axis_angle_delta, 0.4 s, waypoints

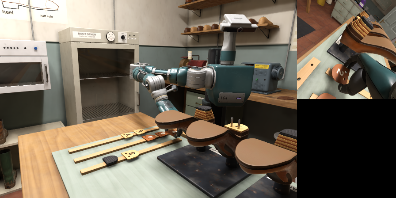R 333 -314 883, 1 0 -100, 81 59 1, 52, tips 15 12 125, 24 79 125, 7 80 125, -10 41 58, -21 41 53. Base. Camera 1098 -396 1208, -97 -3 -23, -3 100 1

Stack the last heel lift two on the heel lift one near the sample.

position: 0.6 0.2 9.1; rotation: 0.58 0.72 -0.37 0.1; gripper: 3.7; thumb: 0.0 1.0 -0.1; index: 0.0 -0.5 -0.1; middle: 0.0 -0.3 0.0; ring: -0.1 0.1 -0.1; little: 0.0 0.1 -0.1
base: 0.0 0.0 0.0
